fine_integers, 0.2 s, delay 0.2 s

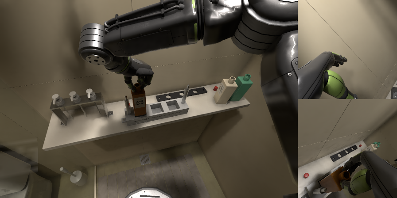R 446 56 200, 0 0 -100, 69 -72 0, 15, tips 15 30 124, 24 62 126, 6 59 124, -10 42 56, -22 42 51. L 422 126 652, 25 -5 -97, -95 16 -25, 96, tips 15 12 123, 21 -106 124, 4 -106 125, -13 -107 122, -28 -104 102. Base. Head 2 49. Camera 101 5 529, 66 2 -75, 4 -100 0
44634,5629,19984,29146,11721,23,1519,1505,3035,12429,2378,6208,12587,633,5901,12425,-1047,4218,5590,-2200,4177,5071,42186,12581,65239,-19115,22694,-2909,9600,1506,1203,12307,2109,-10571,12422,400,-10624,12529,-1253,-10687,12156,-2815,-10440,10220,0,0,0,363,8498

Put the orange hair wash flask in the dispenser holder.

44705,5443,19287,29050,11965,-20,70,1670,4326,12010,2278,5308,12287,599,5621,12286,-1069,4240,5573,-2156,4178,5057,42193,12536,65245,-19101,22684,-2885,9600,1500,1195,12309,2112,-10564,12424,400,-10618,12530,-1257,-10692,12153,-2816,-10435,10223,-2,-20,0,363,8498
